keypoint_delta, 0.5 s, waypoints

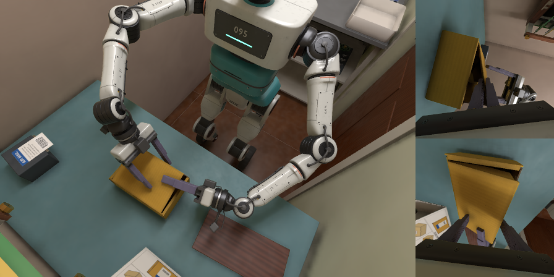R -128 677 237, 38 87 -32, 53 8 84, 91. L -96 677 214, -93 9 35, -21 -92 -33, 8. Base. Camera 794, 5 88 48, 100 -6 0

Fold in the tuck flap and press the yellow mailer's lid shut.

R509495517506501505500498498 L501507503502504504498490497 B500500500
